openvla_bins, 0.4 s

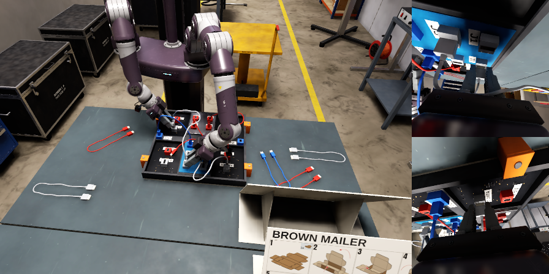R -162 -65 1171, 58 63 51, 10 -68 73, 23. L -64 90 993, -64 51 57, -11 68 -72, 23. Base. Camera 837, 0 -72 -69

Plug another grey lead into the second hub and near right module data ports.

131 127 129 128 128 128 0 128 128 128 128 128 128 1 128 128 128
